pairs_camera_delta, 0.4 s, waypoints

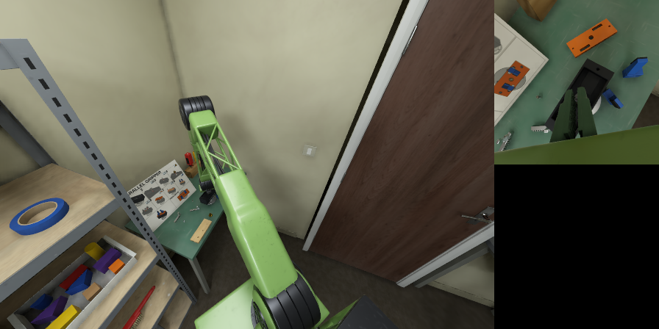R -294 187 1226, -22 32 92, 92 -24 31, 7. Base. Camera 1002, 0 -79 -61

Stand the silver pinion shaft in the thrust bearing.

position x=+0 y=+10 z=+8 rotation rx=-0.1 ry=-0.3 rz=+0.4 grip=-6 | base forward=+0 left=+0 turn_left=+0.0
